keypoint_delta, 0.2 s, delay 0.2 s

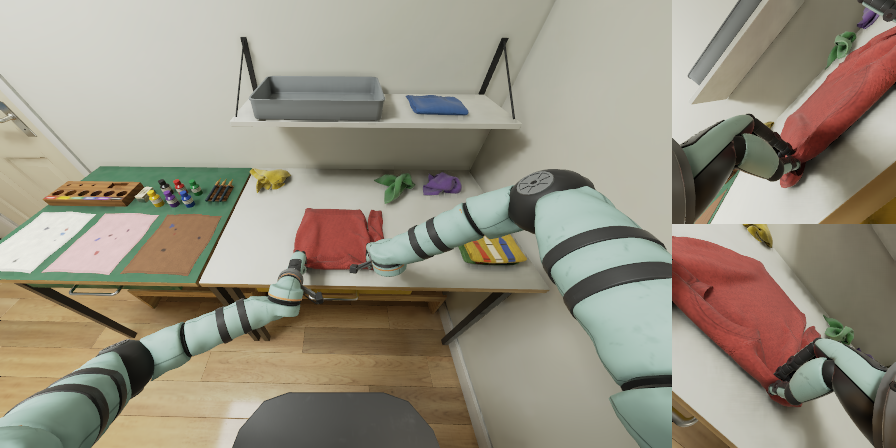R 107 601 395, 0 100 0, 0 0 100, 0, tips 13 31 104, 19 42 106, 4 39 104. L -104 602 395, 1 88 47, -1 47 -88, 0, tips 15 -30 104, 18 -42 105, 4 -37 103. Base. Head 0 41. Camera 1406, 0 73 69, 100 0 0

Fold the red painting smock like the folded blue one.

R500500500500500460500500540t499481500i499524499m500526501 L500500500500520464500481536t498518499i499474499m500471502 E500500
